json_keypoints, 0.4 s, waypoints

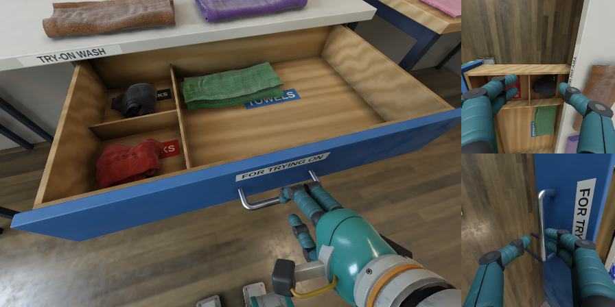R 231 -135 735, 65 -1 -76, 76 -2 65, 22, tips 0 -20 146, 12 19 147, -12 19 147. L 512 246 930, 14 0 -99, 99 0 14, 65, tips 0 42 145, 12 -41 147, -12 -41 146. Base. Head -14 57. Camera 176 -17 1029, 52 -13 -84, -25 -97 0
{"right": {"points": [153.4, -134.3, 826.7, 215.0, -135.1, 721.7, 246.8, -135.7, 748.6], "thumb": [0.0, -20.0, 145.7], "index": [11.5, 18.8, 146.8], "middle": [-11.5, 18.7, 146.9]}, "left": {"points": [495.7, 245.5, 1049.1, 554.6, 245.6, 936.1, 469.9, 246.0, 924.3], "thumb": [0.0, 41.8, 145.4], "index": [11.5, -40.6, 146.6], "middle": [-11.5, -40.9, 146.2]}, "base": [0.0, 0.0, 0.000], "head": [-0.250, 0.999]}

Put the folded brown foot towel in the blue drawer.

{"right": {"points": [151.7, -132.3, 827.0, 213.1, -136.8, 721.9, 244.8, -138.7, 748.7], "thumb": [0.0, -19.9, 145.7], "index": [11.5, 18.5, 146.8], "middle": [-11.5, 18.4, 146.8]}, "left": {"points": [495.8, 245.7, 1049.6, 555.1, 245.8, 936.7, 469.7, 246.1, 924.7], "thumb": [0.0, 42.5, 145.3], "index": [11.5, -41.0, 146.6], "middle": [-11.5, -41.3, 146.2]}, "base": [-0.2, 0.1, 0.000], "head": [-0.250, 0.998]}
